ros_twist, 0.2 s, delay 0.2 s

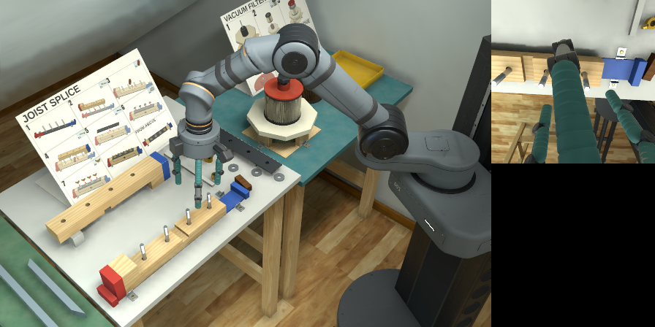R 594 -255 118, 9 3 -100, -30 -95 -5, 101. Base. Camera 820 678 1107, -26 -68 -69, -93 37 -1

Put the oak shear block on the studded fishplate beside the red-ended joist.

twist: {linear: {x: -0.172, y: -0.093, z: -0.036}, angular: {x: 0.02, y: 0.07, z: -1.37}}
gripper: {position: 0.101}
cmd_vel: {linear: {x: 0.000, y: 0.000}, angular: {z: 0.00}}
